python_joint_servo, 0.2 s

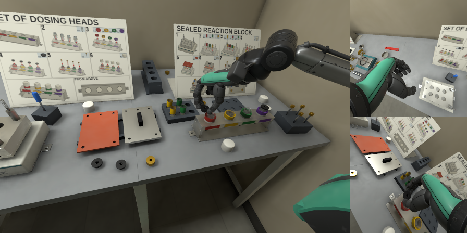R joints 71 96 -46 131 87 -62 22, 449 -296 121, 0 0 -100, 95 30 0, 19, tips 15 29 124, 23 64 125, 6 64 125, -10 43 56, -22 42 50. L joints 129 50 -79 59 84 -98 45, 615 380 337, -5 -36 -93, -84 -48 23, 44, tips 15 -17 124, 21 -76 125, 4 -76 125, -12 -76 122, -28 -78 110. Torso joints 163. Base. Head -26 30. Camera 182 -40 391, 64 -38 -67, -43 -90 10
right.servo_j([1.232, 1.684, -0.802, 2.295, 1.519, -1.076, 0.386])
right.gripper.move(0.019)
right.move_thumb(0.015, 0.029, 0.124)
right.move_index(0.023, 0.064, 0.125)
right.move_middle(0.006, 0.064, 0.125)
right.move_ring(-0.010, 0.043, 0.056)
right.move_little(-0.022, 0.042, 0.050)
left.servo_j([2.260, 0.881, -1.378, 1.028, 1.463, -1.708, 0.787])
left.gripper.move(0.044)
left.move_thumb(0.015, -0.017, 0.124)
left.move_index(0.021, -0.076, 0.125)
left.move_middle(0.004, -0.076, 0.125)
left.move_ring(-0.012, -0.076, 0.122)
left.move_little(-0.028, -0.078, 0.110)
torso.move(0.163)
base.move(0.000, 0.000, 0.000)
head.move(-0.452, 0.525)

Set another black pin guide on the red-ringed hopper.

right.servo_j([1.280, 1.761, -0.881, 2.263, 1.581, -1.022, 0.288])
right.gripper.move(0.004)
right.move_thumb(0.016, 0.040, 0.121)
right.move_index(0.023, 0.058, 0.123)
right.move_middle(0.006, 0.059, 0.123)
left.servo_j([2.262, 0.879, -1.378, 1.026, 1.462, -1.709, 0.786])
left.move_thumb(0.015, -0.017, 0.125)
left.move_little(-0.028, -0.079, 0.110)
